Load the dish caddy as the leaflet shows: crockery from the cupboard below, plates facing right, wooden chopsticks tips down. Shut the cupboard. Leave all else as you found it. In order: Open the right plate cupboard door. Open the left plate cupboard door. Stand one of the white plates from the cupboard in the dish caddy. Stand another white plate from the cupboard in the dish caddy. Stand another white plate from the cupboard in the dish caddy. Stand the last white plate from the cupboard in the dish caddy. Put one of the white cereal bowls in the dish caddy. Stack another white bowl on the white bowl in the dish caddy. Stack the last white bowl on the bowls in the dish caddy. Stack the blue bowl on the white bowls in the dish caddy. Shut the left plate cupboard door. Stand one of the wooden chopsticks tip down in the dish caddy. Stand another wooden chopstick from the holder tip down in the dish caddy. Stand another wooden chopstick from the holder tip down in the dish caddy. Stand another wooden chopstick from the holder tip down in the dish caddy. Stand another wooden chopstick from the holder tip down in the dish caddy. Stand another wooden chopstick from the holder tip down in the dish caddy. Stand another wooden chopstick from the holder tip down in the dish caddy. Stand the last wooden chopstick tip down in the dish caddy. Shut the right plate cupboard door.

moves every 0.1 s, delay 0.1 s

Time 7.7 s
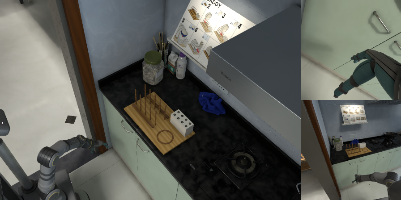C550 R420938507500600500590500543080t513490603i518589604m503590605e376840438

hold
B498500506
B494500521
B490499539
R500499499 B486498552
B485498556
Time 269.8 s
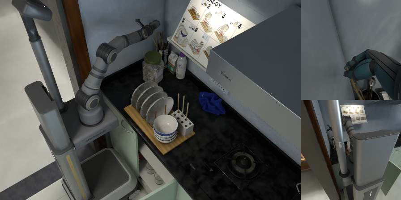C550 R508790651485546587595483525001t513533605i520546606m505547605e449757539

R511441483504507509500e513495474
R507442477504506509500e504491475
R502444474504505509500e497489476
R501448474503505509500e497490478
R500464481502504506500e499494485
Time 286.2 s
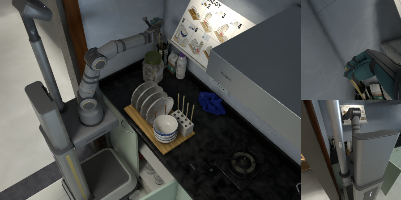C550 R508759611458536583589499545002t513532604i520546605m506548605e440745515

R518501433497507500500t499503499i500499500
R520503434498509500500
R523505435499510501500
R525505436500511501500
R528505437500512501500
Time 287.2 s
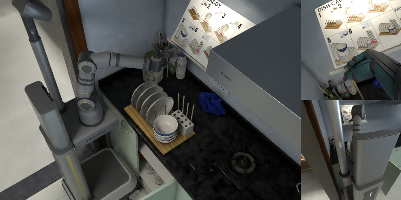C550 R529762554486538591599501515002t512532604i520546606m506548605e432743507

R517509436499515499500t501503499m500498499
R511513436499516499500
R506519438499516500500
R503532446500516501500
R502544456500515502500
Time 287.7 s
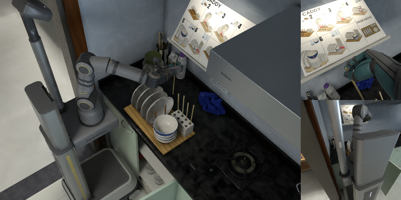C550 R535768528507539592600500492002t512532604i520546606m506548605e431743505

R507553470501514502500
R512555481500513501500
R512552491500509500500
R507545496
R503530500
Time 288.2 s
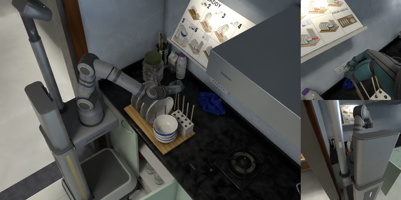C550 R539789517523538590597501475002t512532604i520546606m506548605e434743504

R501515500
hold
hold
hold
R501503501
R502505501
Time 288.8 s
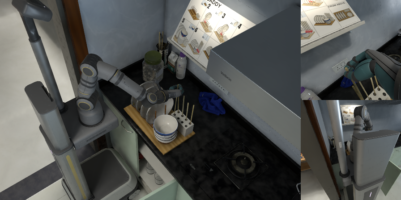C550 R540794517524538589597501474002t512532604i520546606m506548605e437744503

R502508501
R501508501
R500510500
R500512500
R501510500
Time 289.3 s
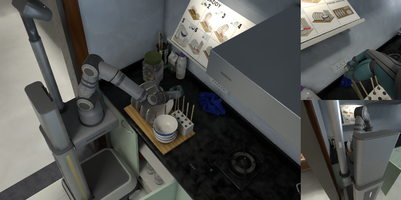C550 R540797517524538589597501474002t512532604i520546606m506548605e438744503

R501506500
hold
hold
hold
R500514501
R500528501
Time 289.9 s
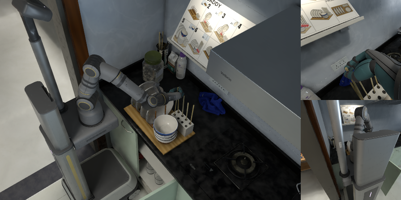C550 R540800517524538589597501474002t512532604i520546606m506548605e439745503

R500539501
R500540501
R500535501
R500528501t501502500m500499500
R500517500t500501500i500499500
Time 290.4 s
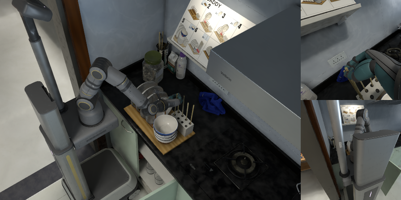C550 R540815517524538589597501474002t512532604i520546606m506548605e447747501

Rt500499500i500501500m500501500
R500502500i500502500
Rt500498500i500503500m500502500
Rt500497500i500503500m500503500
Rt500497500i500505500m500503500
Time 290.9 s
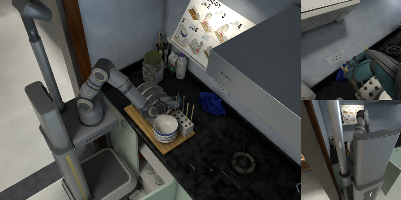C550 R540818517524538589597501474006t512530604i520548606m506549605e449749501

hold
hold
Rt500499500
R500497500
R499485497
R498471498i500499499
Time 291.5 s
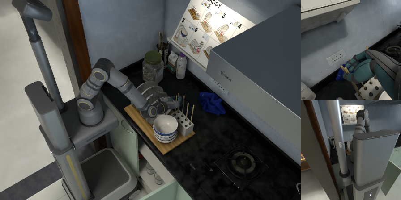C550 R540818517524538589597501474012t512527604i520553606m506552605e449749501

R498465514498497503500
R498469535497494505500
R498477555495491508500
R498483564494491508500
R496488569494491508500
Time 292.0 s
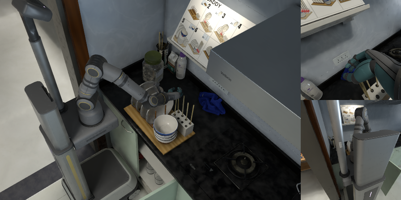C550 R538807523519541589597504478012t512527604i520552605m506552605e441745504

R495492570494492508500
R494495570494492507500
R493497570494493506500
R491498570494493504500
R491499570495494503500
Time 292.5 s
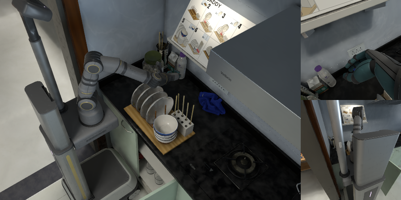C550 R535803555501551586598515490012t512527604i520552605m506552605e438744509

R491500570495495502500
R491501570497496500500
R491502570498497498500
R492502569499497497500
R492504569500498496500
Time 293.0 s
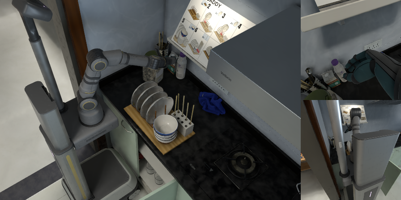C550 R532804581494556583598517496012t512527604i520552605m506552605e442746515

R492505569501499495500
R491506569503500495500
R490506569503501494500
R488507569504502494500
R487507568505502494500
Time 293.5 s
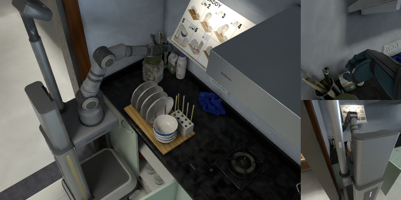C550 R527806613496555583599510498012t512527604i520552605m506552605e449751525

R486507568506503495500
R485507567507503495500
R482508567508503495500
R482508562508503494500
R487506543507503496500
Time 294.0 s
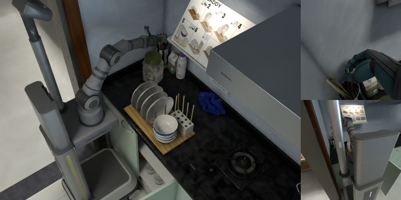C550 R522809639502550587600503496012t512527604i520552605m506552605e454761539

R493503522
hold
hold
hold
hold
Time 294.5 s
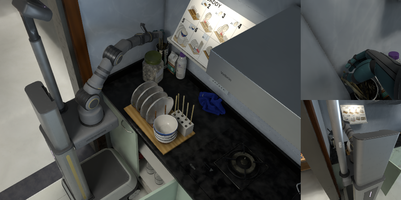C550 R517811653506543590600500493012t512527604i520552605m506552605e455767546

hold
hold
R502499499
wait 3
R506501499500495502500
R512503498500490504500
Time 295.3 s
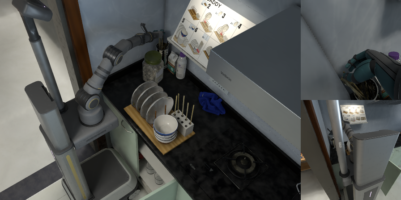C550 R518811653506543590600500493012t512527604i520552605m506552605e455767546

R517505497500486506500
R518506497500485507500
R517507499500486507500
R515508501500489508500
R512509505499494507500
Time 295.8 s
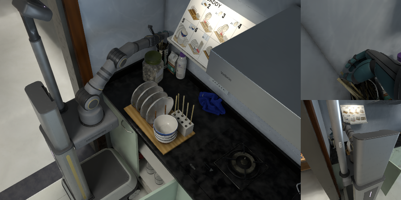C550 R523813653487543589599507510012t512527604i520552605m506552605e460771545

R507509509498501506500
R503508514498506503500
R500506516499509501500
R499508516
R498510514500505499500
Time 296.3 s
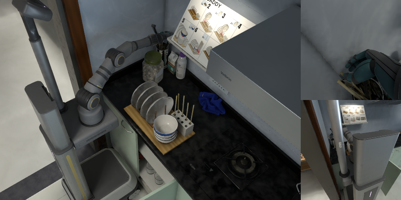C550 R526817658485544589598515509012t512527604i520552605m506552605e457778554

R498512512
R498510509
R499506505500500500500
R500503502
hold
